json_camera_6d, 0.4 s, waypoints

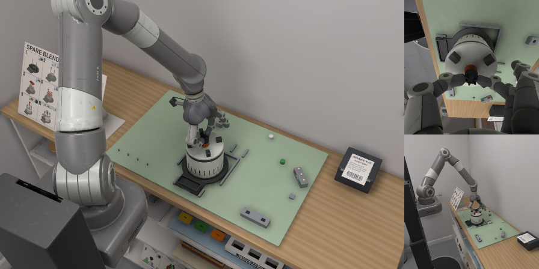R 10 13 1405, 17 73 66, 51 -64 58, 22, tips 0 -25 157, 30 95 177, 0 20 159, -30 94 177. Base. Camera 1197, -2 -68 -73
{"arm": {"position": [0.010, 0.013, 1.405], "rotation": [-0.844, -0.236, 0.481, 0.508, -0.639, 0.577], "gripper": 0.022, "thumb": [0.000, -0.025, 0.157], "index": [0.030, 0.095, 0.177], "middle": [0.000, 0.020, 0.159], "ring": [-0.030, 0.094, 0.177]}, "base": [0.000, 0.000, 0.000]}

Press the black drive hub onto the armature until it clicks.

{"arm": {"position": [0.010, 0.017, 1.410], "rotation": [-0.845, -0.235, 0.481, 0.507, -0.640, 0.577], "gripper": 0.007, "thumb": [0.000, -0.010, 0.150], "index": [0.030, 0.095, 0.177], "middle": [0.000, -0.003, 0.146], "ring": [-0.030, 0.094, 0.177]}, "base": [0.000, 0.000, 0.000]}
